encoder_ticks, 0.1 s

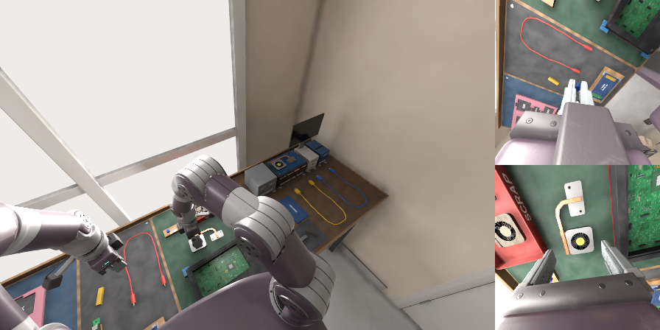R joints -29 44 24 87 0 25 -64, 426 15 872, 0 0 -100, -100 -4 0, 87. L joints 8 9 12 128 0 31 -74, 344 230 1042, 1 0 -100, -92 -40 -1, 11. Torso joints 762. Base. Camera 16 -33 1640, 64 -30 -71, -43 -91 0
1718,2547,2324,3036,2051,2331,1323,87,2139,2148,2180,3503,2048,2403,1202,11,762,0,0,2048

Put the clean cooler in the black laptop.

1718,2564,2327,3025,2051,2322,1322,87,2139,2149,2180,3502,2048,2404,1202,0,762,0,0,2048
